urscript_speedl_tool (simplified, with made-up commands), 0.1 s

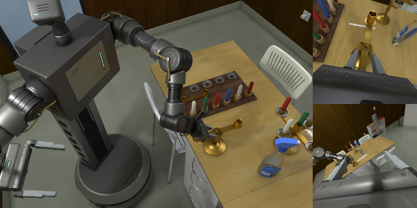R -298 616 283, 95 30 3, -2 16 -99, 110. L 195 1045 647, 68 70 21, 30 -1 -95, 39. Camera 1195, -5 78 62, 100 6 0

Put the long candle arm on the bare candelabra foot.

right: speedl(in_tool([0.000, 0.000, 0.000, 0.00, 0.00, 0.00]), a=5)
right: rq_move(0)
left: speedl(in_tool([0.074, -0.070, -0.103, -0.01, -0.10, -0.01]), a=5)
left: rq_move(165)
